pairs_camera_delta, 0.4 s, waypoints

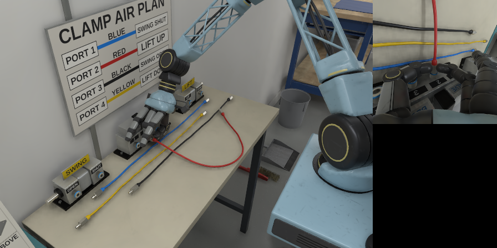R -122 53 1100, -29 95 8, -42 -5 -90, 6, tips 0 -17 158, 30 94 176, 0 12 160, -30 95 176. Camera 726, 0 -81 -58

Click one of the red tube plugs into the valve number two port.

position x=+3 y=+1 z=-1 rotation rx=+0.2 ry=-0.1 rz=+0.0 grip=-6 thumb thumb_x=+0 thumb_y=+15 thumb_z=-10 index index_x=+0 index_y=+0 index_z=+0 middle middle_x=+0 middle_y=-24 middle_z=-16 ring ring_x=+0 ring_y=+0 ring_z=+0
